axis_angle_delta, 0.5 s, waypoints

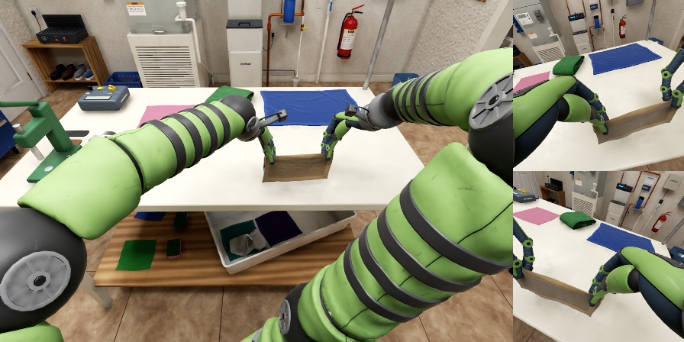R 289 -614 764, 20 24 -95, 77 -63 0, 3, tips 14 28 146, 23 44 145, 6 49 143. L 392 -484 765, -21 -27 -94, -78 63 -1, 2, tips 15 -28 146, 25 -44 144, 6 -47 144. Camera 29 -61 1235, 51 -52 -69, -71 -70 0

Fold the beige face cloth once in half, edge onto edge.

right position: -1.1 0.8 0.4; rotation: 0.49 0.65 0.58 0.3; gripper: 0.0; thumb: 0.2 1.7 -0.1; index: -0.3 -1.1 -0.5; middle: 0.0 -0.5 -0.2
left position: -1.0 1.0 0.3; rotation: 0.84 0.47 -0.29 0.3; gripper: 0.0; thumb: 0.1 -1.7 -0.1; index: -0.4 1.1 -0.5; middle: -0.1 0.5 -0.3
